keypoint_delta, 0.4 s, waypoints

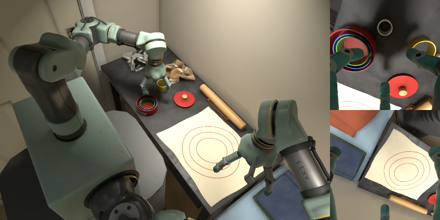R 237 640 286, 0 100 0, -55 0 84, 142, tips 0 -82 147, 71 41 147, -71 41 147. L -29 813 743, 0 100 0, -7 0 100, 76, tips 0 46 146, 40 -23 147, -40 -23 147. Base. Camera 1732, 1 80 60, 100 -2 0

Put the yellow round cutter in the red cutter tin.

R500500500t500500500 L527505568501500506502500497t500500500i500500500m500499500 B500500500
